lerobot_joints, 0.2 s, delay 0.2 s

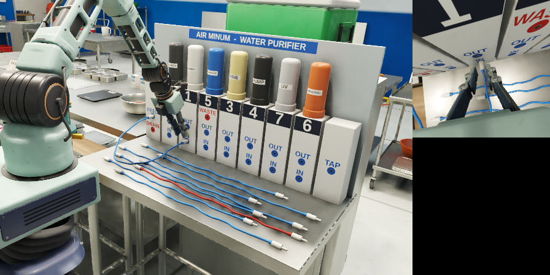R joints -25 43 -12 102 0 7 17, 650 140 97, 49 1 -87, 3 -100 0, 23. Torso joints 440. Base. Camera -316 -682 563, 76 55 -36, 60 -80 5
{"j1.pos": -24.9, "j2.pos": 43.5, "j3.pos": -12.0, "j4.pos": 101.7, "j5.pos": 0.2, "j6.pos": 7.0, "j7.pos": 16.6, "grip.pos": 16, "t1.pos": 440.0, "forward.pos": 0.0, "left.pos": 0.0, "turn_left.pos": 0.0}

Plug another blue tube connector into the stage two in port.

{"j1.pos": -12.1, "j2.pos": 36.1, "j3.pos": 2.3, "j4.pos": 106.6, "j5.pos": -5.8, "j6.pos": 8.5, "j7.pos": 3.7, "grip.pos": 16, "t1.pos": 439.9, "forward.pos": 0.1, "left.pos": 0.0, "turn_left.pos": 0.0}
